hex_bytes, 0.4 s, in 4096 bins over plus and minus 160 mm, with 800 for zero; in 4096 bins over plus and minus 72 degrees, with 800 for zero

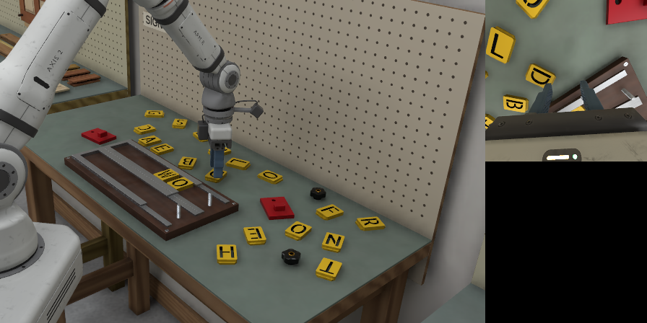R -28 597 1198, 0 100 0, 18 0 -98, 48. Base. Camera 651, 2 43 90, 100 -6 0

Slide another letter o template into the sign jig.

C8D67980E80D7F7BBF90C800800800
